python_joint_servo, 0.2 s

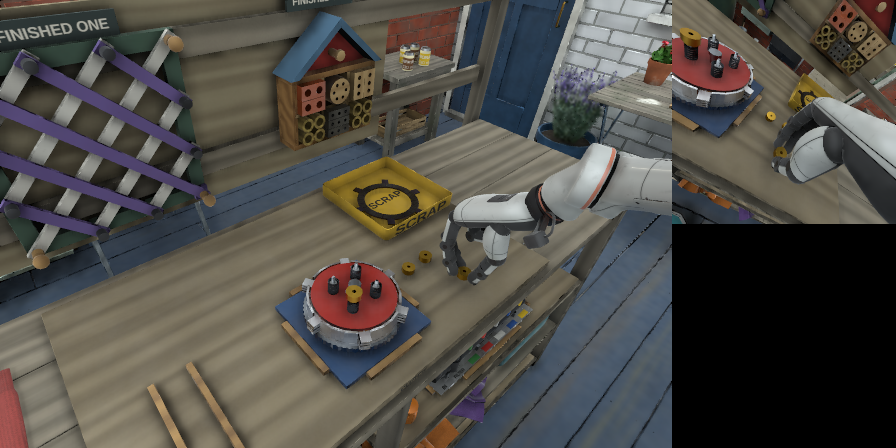R joints 31 -10 128 25 40 -68, 499 -160 66, 0 1 -100, 100 2 0, 15, tips 22 47 177, 34 84 178, 9 84 178, -14 60 80, -31 60 73. Torso joints 403. Base. Camera 238 390 614, 59 -51 -63, -63 -77 3
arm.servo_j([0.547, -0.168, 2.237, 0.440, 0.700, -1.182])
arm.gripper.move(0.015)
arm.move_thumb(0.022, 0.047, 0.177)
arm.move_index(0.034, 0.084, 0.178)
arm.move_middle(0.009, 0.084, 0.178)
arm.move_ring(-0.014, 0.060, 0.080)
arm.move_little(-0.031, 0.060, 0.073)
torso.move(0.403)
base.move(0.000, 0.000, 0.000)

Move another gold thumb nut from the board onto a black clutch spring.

arm.servo_j([0.512, -0.189, 2.173, 0.368, 0.809, -1.185])
arm.gripper.move(0.001)
arm.move_thumb(0.023, 0.068, 0.170)
arm.move_index(0.032, 0.073, 0.174)
arm.move_middle(0.008, 0.075, 0.173)
arm.move_ring(-0.014, 0.060, 0.079)
